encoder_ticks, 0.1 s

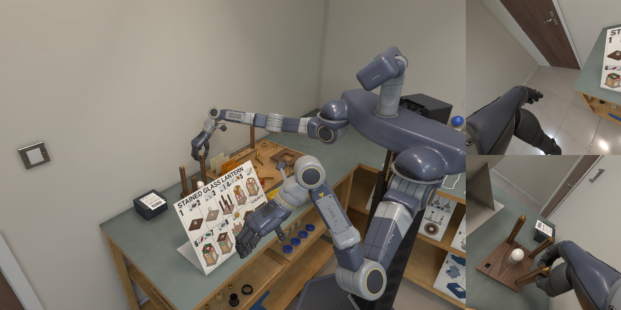R joints 60 80 -62 27 94 -74 -61, 571 -576 192, 1 3 -100, 93 36 2, 16, tips 15 32 124, 23 62 125, 6 62 125, -10 43 56, -22 42 51. L joints 28 70 -31 98 36 -116 25, 535 209 362, 0 0 -100, -100 0 0, 96, tips 15 12 123, 21 -106 124, 4 -106 125, -13 -107 122, -28 -104 102. Torso joints 573. Base. Camera 733 759 963, -20 -84 -49, -96 26 -4
2725,2959,1344,2351,3116,1208,1355,16,15,32,124,23,62,125,6,62,125,-10,43,56,-22,42,51,2361,2841,1693,3159,2459,729,2331,96,15,12,123,21,-106,124,4,-106,125,-13,-107,122,-28,-104,102,573,0,0,2048

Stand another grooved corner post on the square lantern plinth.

2724,2955,1345,2351,3114,1212,1354,1,16,43,120,22,56,124,6,57,122,-10,43,56,-22,41,51,2361,2841,1693,3159,2459,729,2331,96,15,12,123,21,-106,124,4,-106,125,-13,-107,122,-28,-104,102,573,0,0,2048
